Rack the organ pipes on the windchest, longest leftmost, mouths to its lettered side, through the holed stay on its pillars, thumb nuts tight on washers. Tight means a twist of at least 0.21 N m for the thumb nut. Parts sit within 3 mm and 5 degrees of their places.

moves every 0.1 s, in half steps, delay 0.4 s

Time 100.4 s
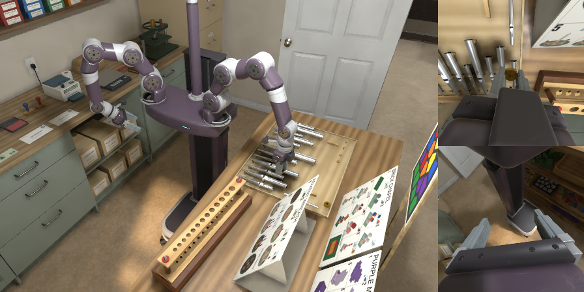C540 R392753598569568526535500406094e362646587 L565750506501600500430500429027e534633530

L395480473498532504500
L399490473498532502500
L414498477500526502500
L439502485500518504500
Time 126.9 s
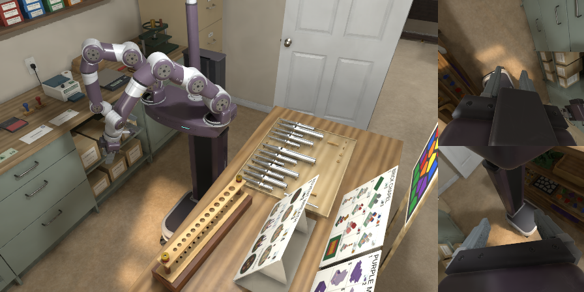C540 R392753598569568526535500406094e363646587 L382739516471596507459481589041e445638534

L524500502
hold
hold
hold
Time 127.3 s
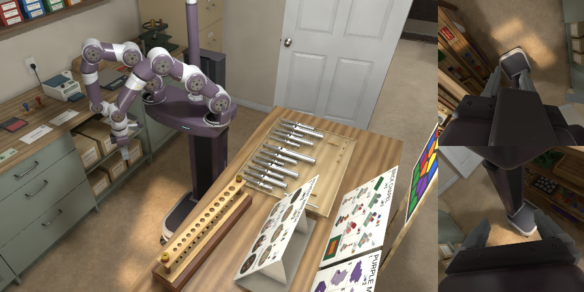C540 R392753598569568526535500406094e363646587 L396740521498600500463499593041e445636539

B500500501
B501499506
B502498513
B503497520
B504497527
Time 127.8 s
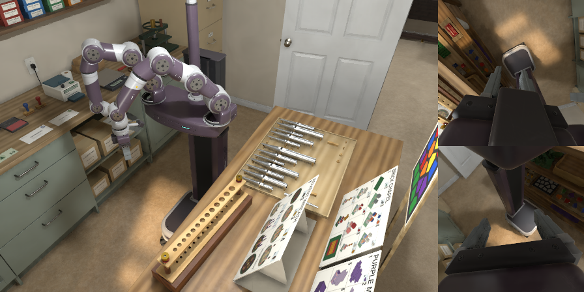C540 R392753598569568526535500406094e363646587 L397741521500600500463500593041e445636539

B505496534
B506495540
B507494546
B507493552
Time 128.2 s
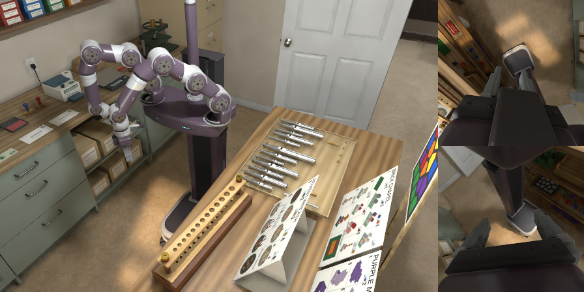C540 R390753594568568529539500408094e362646583 L399741518500600500459500591041e446636538

B508492558
B509492563
B510492568
B511491572
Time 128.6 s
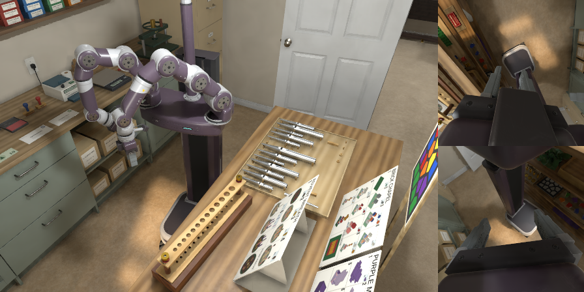C540 R388753584564568537550500413094e361646570 L406741509500600500448500586041e449636535

B512490576
B512490579
B512490583
B513490585
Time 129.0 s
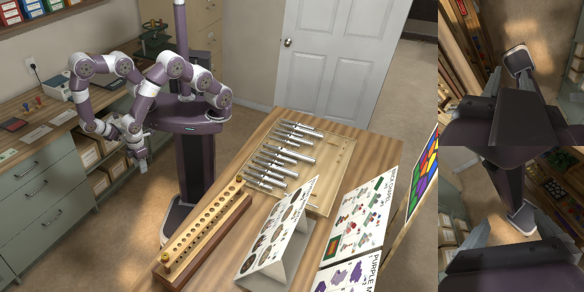C540 R387753568556568548565500424094e363646551 L419741498500600500433500574041e456636532

B513489586
B513489588
B513489588
B514489588
